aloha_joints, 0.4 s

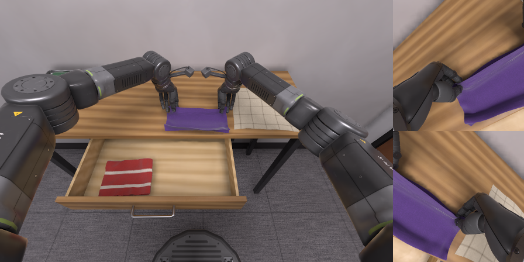R joints 71 16 -66 58 58 -78 36, 602 -102 853, -38 6 -92, 92 5 -38, 0, tips 13 49 121, 17 57 126, 4 55 125, -13 49 121, -27 52 110. L joints 86 17 -99 56 84 -63 41, 606 95 854, -38 -6 -92, -93 4 37, 0, tips 16 -52 121, 24 -58 126, 3 -52 124, -13 -49 121, -28 -51 110. Torso joints 296. Base. Head 0 50. Camera 91 0 1379, 61 0 -79, 0 -100 0
[1.504, 0.290, -1.734, 0.973, 1.474, -1.108, 0.717, 0.00, 0.016, -0.052, 0.121, 0.024, -0.058, 0.126, 0.003, -0.052, 0.124, -0.013, -0.049, 0.121, -0.028, -0.051, 0.110, 1.236, 0.287, -1.151, 1.009, 1.014, -1.369, 0.626, 0.00, 0.013, 0.049, 0.121, 0.017, 0.057, 0.126, 0.004, 0.055, 0.125, -0.013, 0.049, 0.121, -0.027, 0.052, 0.110, 0.296, 0.000, 0.000, 0.000, 0.000, 0.872]

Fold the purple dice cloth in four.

[1.637, 0.452, -1.799, 1.361, 1.343, -1.070, 0.980, 0.00, 0.019, -0.070, 0.110, 0.019, -0.039, 0.118, 0.004, -0.047, 0.121, -0.013, -0.049, 0.121, -0.028, -0.051, 0.110, 1.256, 0.429, -1.178, 1.374, 0.958, -1.413, 0.827, 0.00, 0.019, 0.071, 0.110, 0.019, 0.038, 0.119, 0.005, 0.047, 0.121, -0.013, 0.049, 0.121, -0.027, 0.052, 0.110, 0.295, 0.000, 0.000, 0.000, 0.001, 0.872]
